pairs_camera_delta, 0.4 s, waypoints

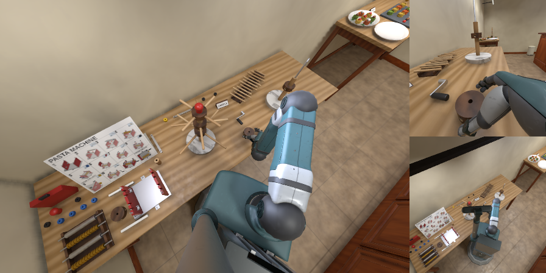R 312 -22 965, -35 -25 90, 87 -45 21, 88, tips 15 -5 124, 24 99 126, 7 99 125. Base. Camera 1737, 0 -43 -90

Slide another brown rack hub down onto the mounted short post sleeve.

position x=-5 y=-6 z=+13 rotation rx=+0.0 ry=-0.4 rz=-0.9 thumb thumb_x=+0 thumb_y=+0 thumb_z=+1 index index_x=+0 index_y=+0 index_z=+0 middle middle_x=+0 middle_y=+0 middle_z=+0 | base forward=+0 left=+0 turn_left=+0.0
